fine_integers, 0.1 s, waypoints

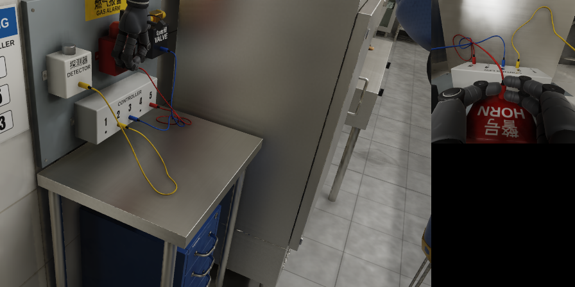R 230 -1058 255, 3 -4 -100, 88 48 0, 3, tips 0 -14 160, 15 10 160, -15 12 161. Base. Camera 818 -37 701, -60 -63 -50, -77 62 13
22977,-105844,25499,15767,26633,-380,304,0,-1443,15963,1517,984,16024,-1517,1240,16147,0,0,0

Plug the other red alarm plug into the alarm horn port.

22933,-105704,25983,15707,26638,-296,2216,0,-2469,15889,1517,2311,16033,-1517,2351,16020,-3,-14,-2
